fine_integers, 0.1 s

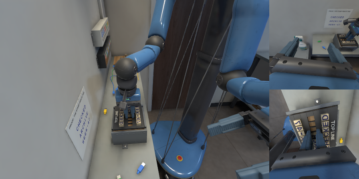R 479 122 113, 0 0 -100, 93 -36 0, 17. L 401 455 293, 85 -33 -42, -43 -89 -16, 94. Base. Camera 620 514 552, -32 -74 -59, -91 42 -3
47946,12178,11261,-25900,-17730,-2,1722,40129,45523,29250,24672,-6931,16280,9400,0,0,0

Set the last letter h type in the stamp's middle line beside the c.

48057,12171,11033,-25917,-17736,-21,3222,40188,45488,29244,24676,-6931,16271,9400,1,-10,-2
